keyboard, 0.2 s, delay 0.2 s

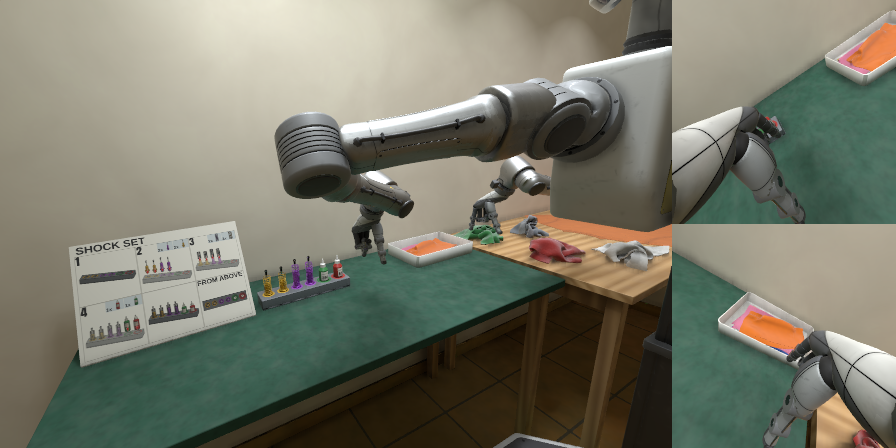R 522 326 1061, -4 99 -14, -34 12 93, 74, tips 9 -10 133, 16 112 134, 7 47 80, -11 43 71. L 95 326 848, 14 98 -10, 42 -15 -89, 74, tips 9 10 133, 16 -112 134, 7 -47 80, -11 -43 71. Base. Camera 482, -1 25 97, 100 6 0

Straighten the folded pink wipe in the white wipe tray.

R> x1
